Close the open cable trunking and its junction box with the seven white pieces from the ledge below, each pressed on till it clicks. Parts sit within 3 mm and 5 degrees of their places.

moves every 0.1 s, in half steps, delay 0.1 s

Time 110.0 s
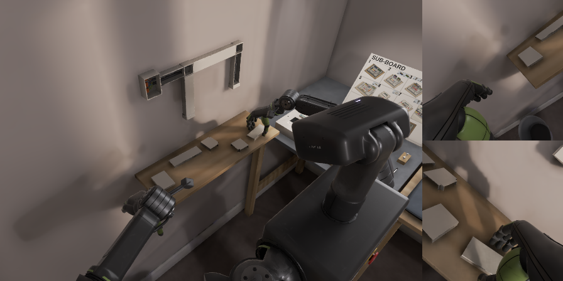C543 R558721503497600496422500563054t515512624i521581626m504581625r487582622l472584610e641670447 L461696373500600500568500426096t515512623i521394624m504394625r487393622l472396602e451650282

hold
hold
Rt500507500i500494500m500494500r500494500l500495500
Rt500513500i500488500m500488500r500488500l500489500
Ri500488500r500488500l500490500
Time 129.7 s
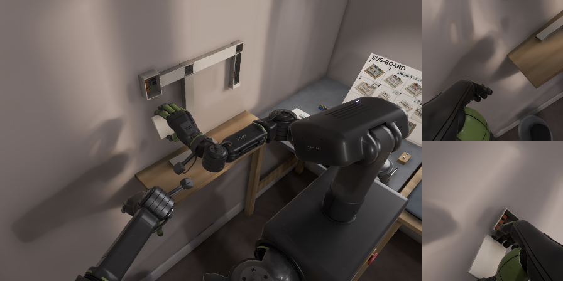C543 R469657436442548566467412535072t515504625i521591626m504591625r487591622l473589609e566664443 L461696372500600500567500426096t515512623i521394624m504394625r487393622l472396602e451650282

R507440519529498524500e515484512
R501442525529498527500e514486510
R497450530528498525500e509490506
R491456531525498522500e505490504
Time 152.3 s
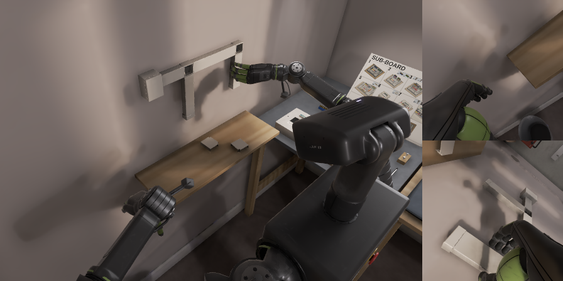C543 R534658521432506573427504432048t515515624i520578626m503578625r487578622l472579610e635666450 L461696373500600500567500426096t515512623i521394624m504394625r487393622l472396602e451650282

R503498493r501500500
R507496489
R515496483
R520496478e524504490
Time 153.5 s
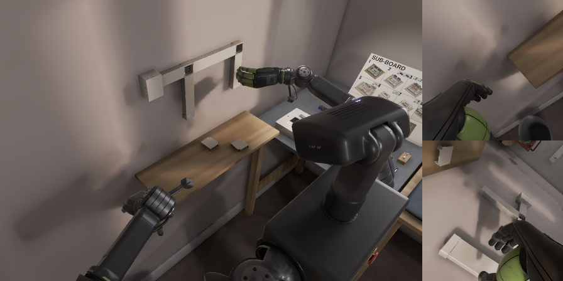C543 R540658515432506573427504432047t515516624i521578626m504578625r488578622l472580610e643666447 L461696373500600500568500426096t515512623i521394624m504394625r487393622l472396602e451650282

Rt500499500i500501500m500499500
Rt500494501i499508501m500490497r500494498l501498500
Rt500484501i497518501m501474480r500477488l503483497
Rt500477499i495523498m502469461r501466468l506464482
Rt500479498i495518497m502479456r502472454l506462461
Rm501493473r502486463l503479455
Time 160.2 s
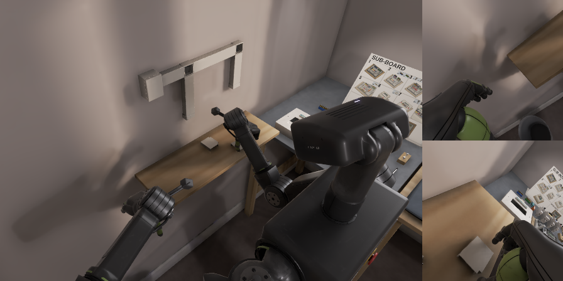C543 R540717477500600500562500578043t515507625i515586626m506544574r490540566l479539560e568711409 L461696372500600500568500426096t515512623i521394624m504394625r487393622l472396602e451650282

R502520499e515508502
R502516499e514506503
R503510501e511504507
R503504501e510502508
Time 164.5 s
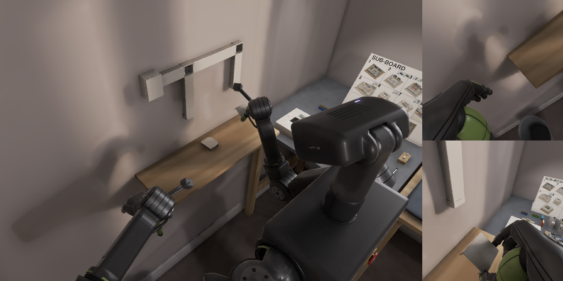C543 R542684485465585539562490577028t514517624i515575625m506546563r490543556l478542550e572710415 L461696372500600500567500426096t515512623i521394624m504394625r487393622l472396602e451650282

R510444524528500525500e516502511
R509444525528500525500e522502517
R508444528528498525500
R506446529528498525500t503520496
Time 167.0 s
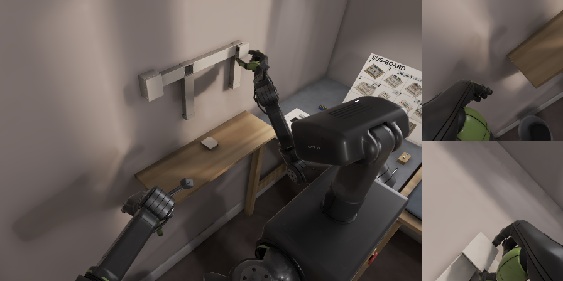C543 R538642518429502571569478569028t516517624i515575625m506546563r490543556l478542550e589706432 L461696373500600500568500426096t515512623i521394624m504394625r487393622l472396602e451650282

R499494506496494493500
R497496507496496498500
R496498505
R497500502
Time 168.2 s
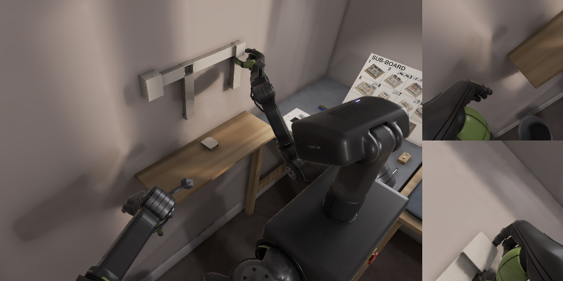C543 R534642521430501572570477568028t516517624i515575625m506546563r490543556l478542550e586704432 L461696372500600500568500426096t515512623i521394624m504394625r487393622l472396602e451650282

R498498504t500520496
hold
R501498502
R501498502
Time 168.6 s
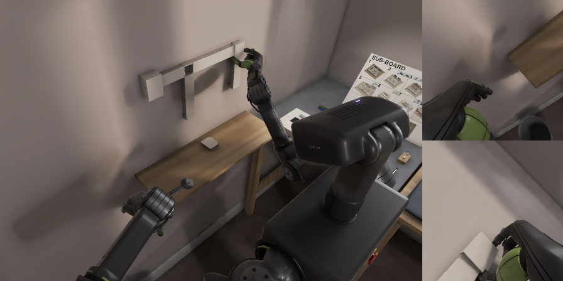C543 R533642522432499573571477566028t515517624i515575625m506546563r490543556l478542550e584704431 L461696372500600500567500426096t515512623i521394624m504394625r487393622l472396602e451650282

hold
Rt501515497i501485497
Rt500505499i500495499
Rt500499500i500501500
Rt500497500i500503500
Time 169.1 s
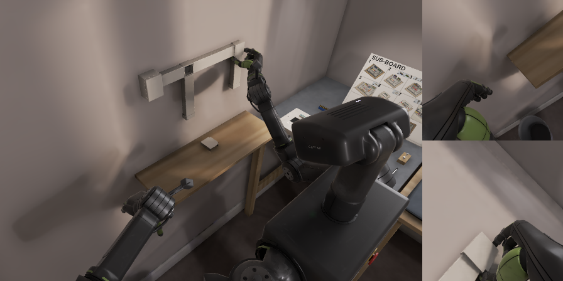C543 R533642522432499573571477566028t515517624i514575625m506546563r490543556l478542550e584704432 L461696372500600500568500426096t515512623i521394624m504394625r487393622l472396602e451650282

Rt500494500i500505500
Ri500506500m500499505r500498504l500498504
Rm500499506l500499503
Rm500500506r500498507l501498505
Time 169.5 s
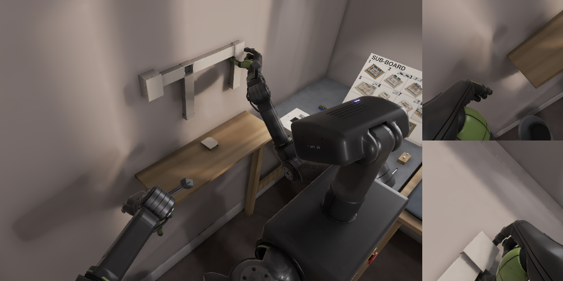C543 R533642523432499573571477566035t514512624i514580625m506545564r490543557l478541551e584704432 L461696373500600500567500426096t515512623i521394624m504394625r487393622l472396602e451650282

Rm500500506r500500504
R508498495m500499505r500500504l500500502
R513498487t501500501m500499504r500500502l500500502
R518498484r500500502
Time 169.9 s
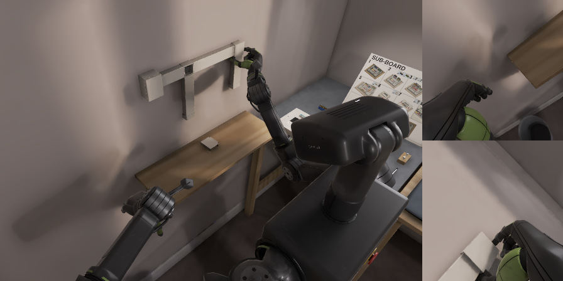C543 R533642522432499573571477566037t514511624i515582625m506544572r490541563l478539556e584704431 L461696372500600500568500426096t515512623i521394624m504394625r487393622l472396602e451650282

R519498481r500500502
R517498482l501500502
R513498487t500505500i501494501r500499501
R509496492t500511500i501488501
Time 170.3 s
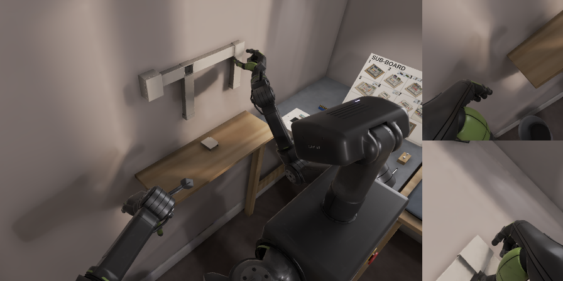C543 R537642518432499573571477566037t515511625i515582625m506544574r490541565l478539558e587706430 L461696372500600500567500426096t515512623i521394624m504394625r487393622l472396602e451650282

R505494497t500511500i500488500
R502488499t500511500i500487500
R502484499t500510500i500493500
R502484499t500510500i500494500
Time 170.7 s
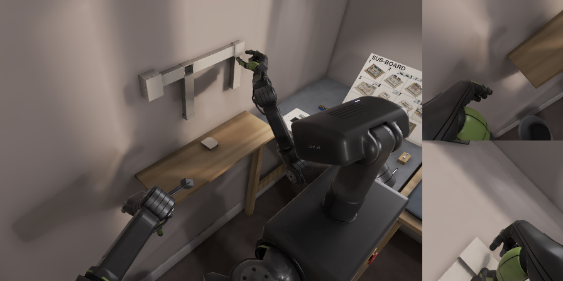C543 R537641518432499573571477566019t515523625i515569626m506544574r490540566l479539559e587706430 L461696373500600500568500426096t515512623i521394624m504394625r487393622l472396602e451650282

R501484497t500505499i500495499
R501486497t500501499
R502486499t500505498i501492498m500500499r500500499
R502486499t500502500i500499500m500500501r500500501
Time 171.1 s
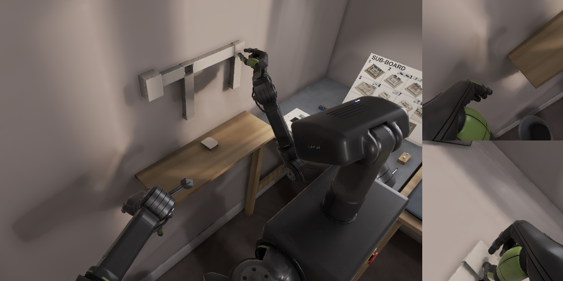C543 R537638517432499573571477566007t515531624i515562625m506544574r490540566l479539559e586704432 L461696373500600500568500426096t515512623i521394624m504394625r487393622l472396602e451650282

R502486499t500505499i501496499m500500499r500500499
R498490501t501511497i502490497m500500497r500500497l500500497
R498496504t500501500i500499500m499500500r500500499l500499500
R498498504t499495502i498506502m500500502r500500501l500500501
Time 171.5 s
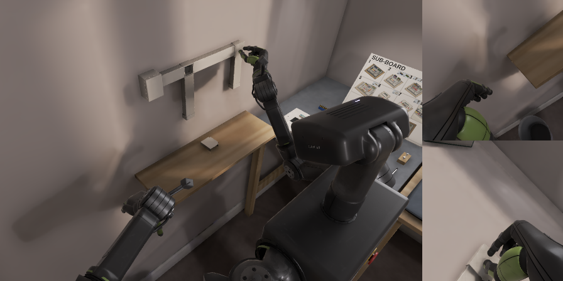C543 R537636518432499573571477566000t516537623i517555624m506544573r490540565l479539558e585703433 L461696373500600500567500426096t515512623i521394624m504394625r487393622l472396602e451650282

R498498504i498508502m500500502
R496498505
R494498509
R490498511
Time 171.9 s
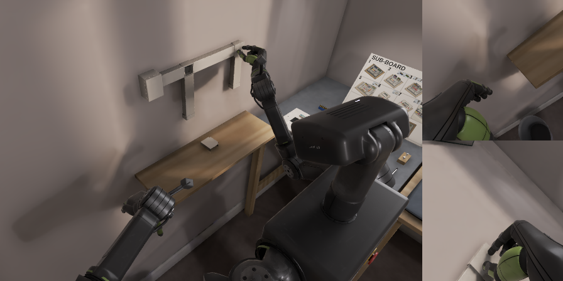C543 R536636519432499573572477566004t515533625i516559625m506544574r490540566l479539559e585702433 L461696372500600500567500426096t515512623i521394624m504394625r487393622l472396602e451650282

R485498517i500502501
R480500522t502500500i500503501
R478504525
R475504528t504502500i499504501
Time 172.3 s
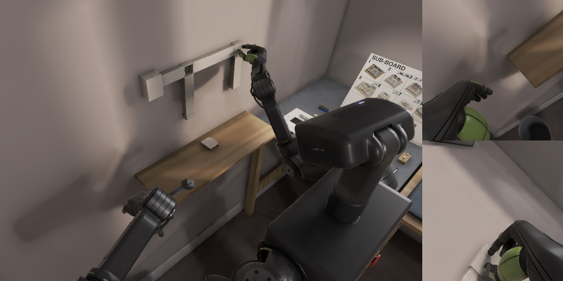C543 R536635519432499573571477566005t512531624i516559625m506544574r490540566l479539559e584701434 L462696372499600501567501426096t515512623i521394624m504394625r487393622l472396602e450650282

R475506528t505502500i499505501
Rt507503500
Rt508500500i499509501
R483506518i499510501
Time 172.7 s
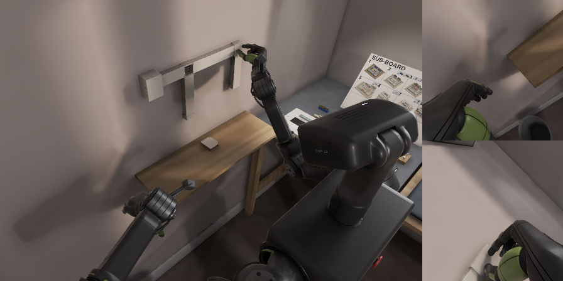C543 R536634519432499573571477566006t511531624i516559625m506544574r490540566l479539559e584701434 L462696372499600501567501426096t515512623i521394624m504394625r487393622l472396602e450650283

R493506507t509497500i498514501
R502506496t510495501i498514502
R511504488i498514502e501512490
R515502490t500496501i498512502
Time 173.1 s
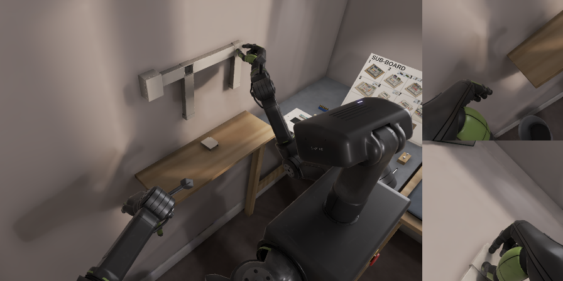C543 R535635519431499573571476566010t519529624i516565624m506544574r490540566l479539559e584702434 L461696372500600500568500426096t515512623i521394624m504394625r487393622l472396602e450650282

Rt495499500i499501500
Ri501494500
Ri501492500
Rt498500500
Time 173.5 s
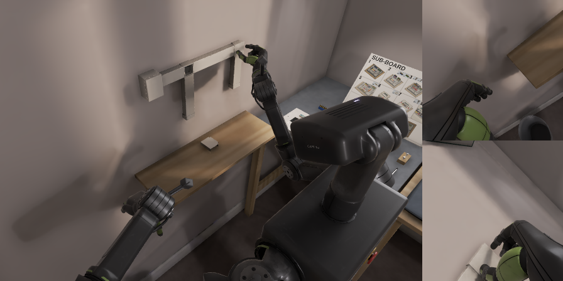C543 R537636518432499573571477566017t517526624i514573626m506544574r490540566l479539559e585703433 L461696373500600500568500426096t515512623i521394624m504394625r487393622l472396602e450650282

Rt499500500i500497499
R502500496502500499500t500488500i500511499
R508500490503498498500t500481500i500518499
R513504483504494495500i500516500
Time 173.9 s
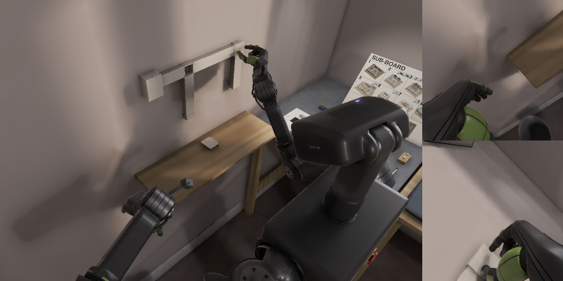C543 R537636517432499573571476566018t515524624i515570625m506544574r490540566l479539559e585703432 L461696373500600500568500426096t515512623i521394624m504394625r487393622l472396602e451650282

R515510474505488490500
R513516468508480483500
R509520469512476478500
R499516472514478482500e607490525
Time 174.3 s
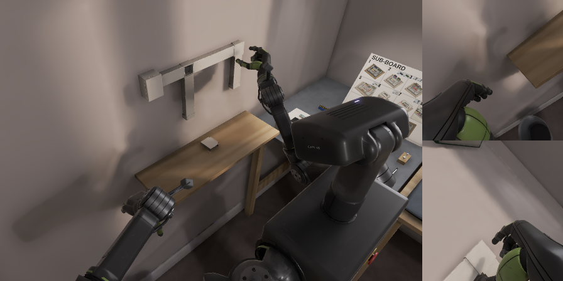C543 R539638512426502567563468571042t515508624i515586625m506544574r490540566l479539559e595707432 L461696372500600500567500426096t515512623i521394624m504394625r487393622l472396602e451650282

R494514480509482487500e639446552
R496514486505486490500e644410561
R502514492504490491500e622398549
R502514492504490491500e590410531
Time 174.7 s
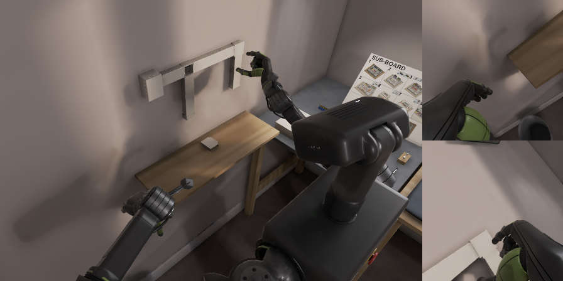C543 R537642507418506557549456575042t515507624i515586625m506544574r490540566l479539559e621697440 L461696373500600500568500426096t515512623i521394624m504394625r487393622l472396602e451650282

R500516488506488487500e567430517
R496522482510480482500e557448504
R492526479512474478500e550462497
R489530479513474475500
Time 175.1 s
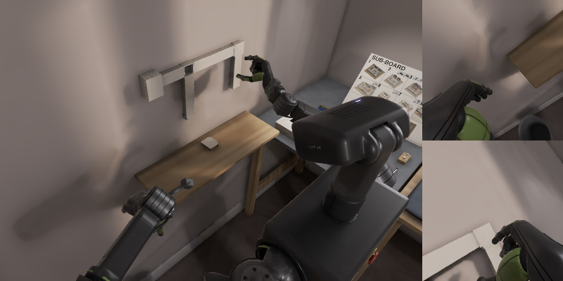C543 R537646505414512549537448577042t515507624i515586625m506544574r490540566l479539559e638682444 L461696373500600500568500426096t515512623i521394624m504394625r487393622l472396602e451650282

R488530477514474477500
R486530478514472477500e527470497
R486530481514472477500e524460501
R486530481514474477500e517458504
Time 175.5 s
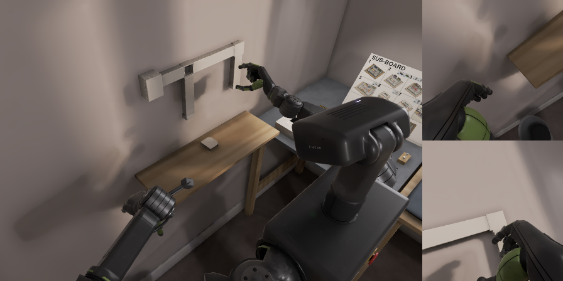C543 R534654500409524533511437576042t515507624i515586625m506544574r490540566l479539559e645676443 L461696373500600500567500426096t515512623i521394624m504394625r487393622l472396602e450650282

R486530481513474475500e512462504
R483530480513474475500e504468507
R484530482514474477500e498472508
R484530482514472477500e494478509
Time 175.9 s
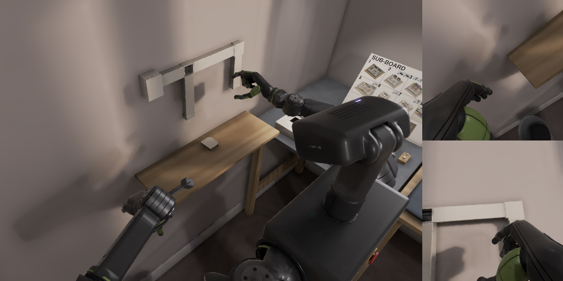C543 R530662496409538518484430569042t515507624i515586625m506544574r490540566l479539559e648668444 L461696373500600500568500426096t515512623i521394624m504394625r487393622l472396602e451650282

R484530482514472477500e489482509
R482532483514474477500
R482532483513474475500
R481532481513474475500
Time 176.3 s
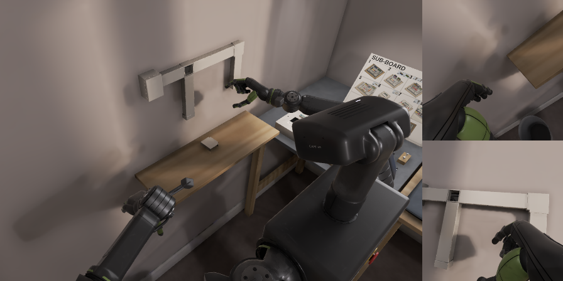C543 R526669492415552505459428556042t515507624i515586625m506544574r490540566l479539559e646664446 L461696373500600500567500426096t515512623i521394624m504394625r487393622l472396602e451650282

R480530484514474477500
R480530484514474477500
R482532483514474477500
R482532483514474477500
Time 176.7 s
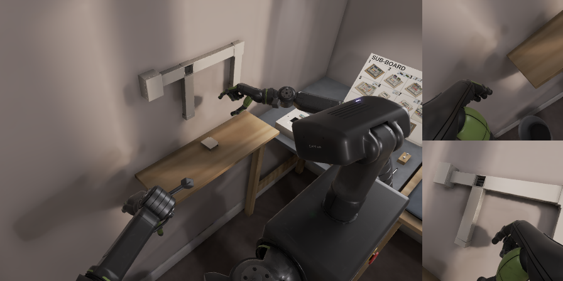C543 R522678489426567495437433539042t515507624i515586625m506544574r490540566l479539559e640664449 L461696373500600500567500426096t515512623i521394624m504394625r487393622l472396602e451650282

R482532486514474477500
R482532486514474477500
R482534486514474477500
R482534486514474477500
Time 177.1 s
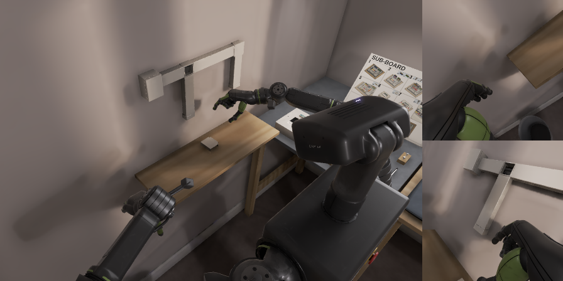C543 R518686485441580489420443519042t515507624i515586625m506544574r490540566l479539559e632665452 L461696373500600500568500426096t515512623i521394624m504394625r487393622l472396602e451650282

R482534486514474477500
R483534485514474477500e446492512
R484534486516474476500e445488511
R484536486516474476500e440492509
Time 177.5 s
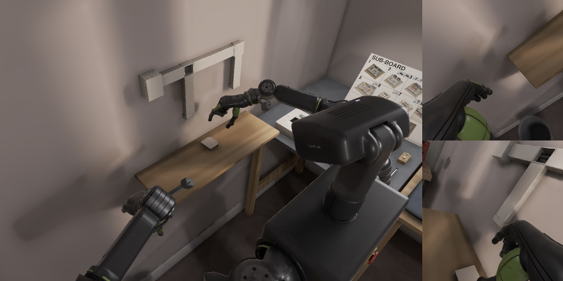C543 R515694483458590487410457497042t515507624i515586625m506544574r490540566l479539559e621664454 L461696373500600500568500426096t515512623i521394624m504394625r487393622l472396602e451650282

R484536486514474477500e436494507
R485538488513474475500e436496503
R486538490514474477500e434496501
R486540490514474477500e437492497
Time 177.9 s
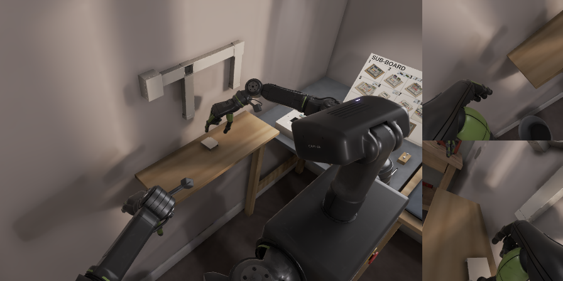C543 R512703481478597490406476475042t515507624i515586625m506544574r490540566l479539559e609663456 L461696373500600500568500426096t515512623i521394624m504394625r487393622l472396602e451650282

R489538490514476477500e437494494
R493536493512478481500e444498493
R496534493509482485500
R497526495505488490500
